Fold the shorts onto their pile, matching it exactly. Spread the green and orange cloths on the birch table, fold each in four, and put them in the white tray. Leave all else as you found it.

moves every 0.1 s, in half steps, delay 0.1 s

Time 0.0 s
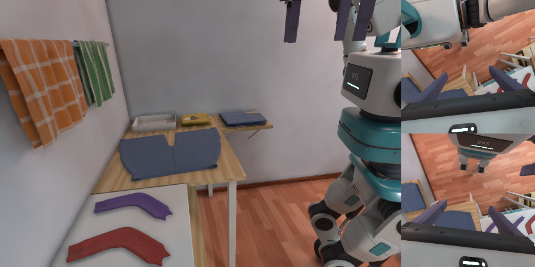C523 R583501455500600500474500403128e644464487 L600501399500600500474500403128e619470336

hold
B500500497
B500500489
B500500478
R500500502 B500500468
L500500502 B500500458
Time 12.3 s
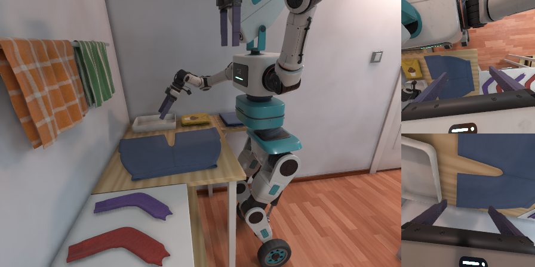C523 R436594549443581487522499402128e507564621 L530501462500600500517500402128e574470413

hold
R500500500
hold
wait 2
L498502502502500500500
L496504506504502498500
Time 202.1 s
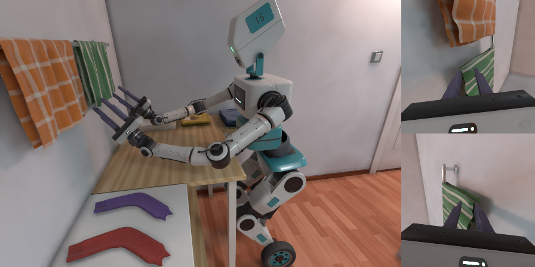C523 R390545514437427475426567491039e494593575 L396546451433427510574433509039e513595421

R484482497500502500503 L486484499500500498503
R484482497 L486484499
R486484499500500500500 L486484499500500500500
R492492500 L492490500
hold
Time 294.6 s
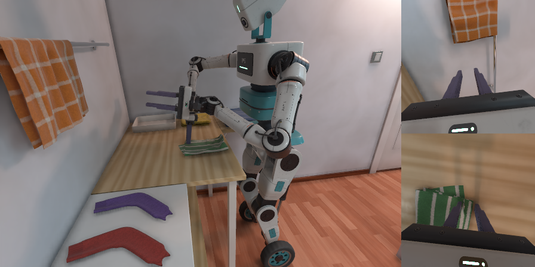C523 R476632528487599489489509599040e495528600 L445545456402483502517402503037e560576401

R500502490494500500478
R500504492
R502502492498500500490
R502502494
R502502496500500500493
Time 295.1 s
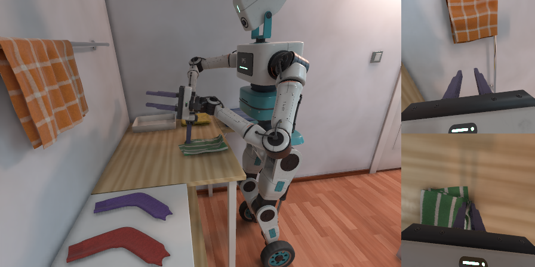C523 R477632526487598487489512599014e495529600 L445546456402483502517402503037e560576401

R502502496500500500493
R500502498500500498495
R500502498500500498495
R500502498500500500495e498494496
hold
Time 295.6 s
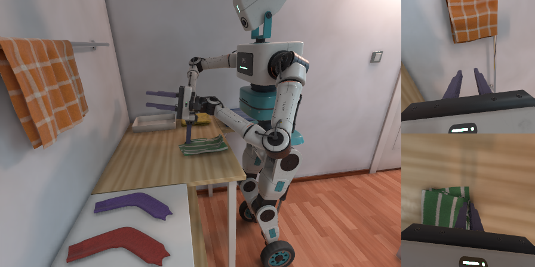C523 R477632525488598486489512599005e495529599 L445545456402483502517402503037e560576401

hold
hold
hold
R500502500500500500490
hold
hold
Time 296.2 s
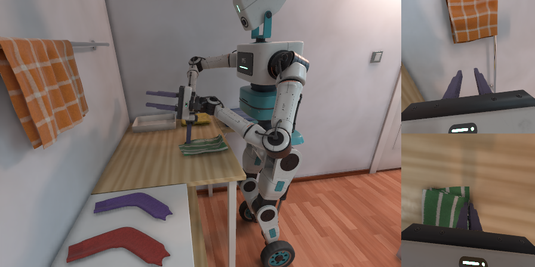C523 R477631525488598486489512599004e494528599 L445546456402483502517402503037e560576401

R500496500
R500488500
R498484498502498500500
R498482496
R500482492500498500500
R500482490
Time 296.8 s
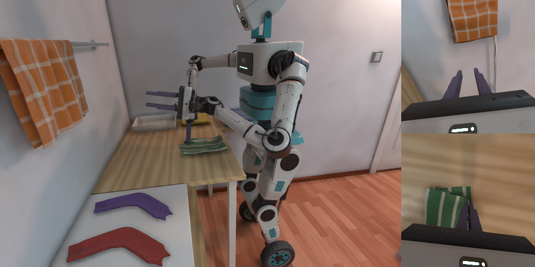C523 R476628524488598487488512599004e494526599 L444546456402483502517402503037e560576401

R497482488498496500500
R495484486496494500500
R495486484496494498500
R495486484496494498500
R495488482496494500500
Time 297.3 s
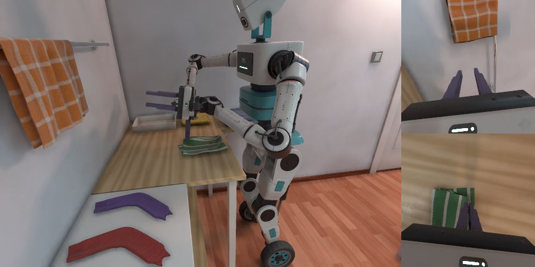C523 R476624521489598484484514598004e494525598 L445545456402483502517402503037e560576401

R493490480496494500500
R493492482
R495496484498496500500
R498498492498496500500
R500500498
